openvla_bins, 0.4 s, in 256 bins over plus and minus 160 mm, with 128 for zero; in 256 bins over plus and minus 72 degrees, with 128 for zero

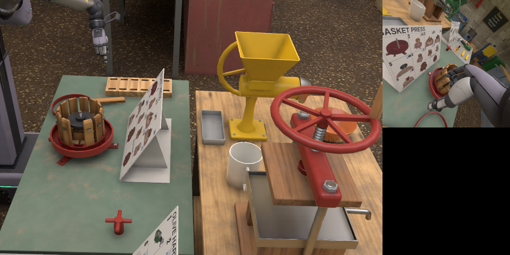R -353 -295 1872, 12 78 61, 7 61 -79, 48, tips 13 -3 105, 13 80 105, 5 36 63, -8 33 55. Base. Camera 1225, 6 -79 -60

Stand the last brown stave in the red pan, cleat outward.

102 167 195 127 115 128 125 127 130 128 127 125 128 128 129 128 128 128 128 128 128 128
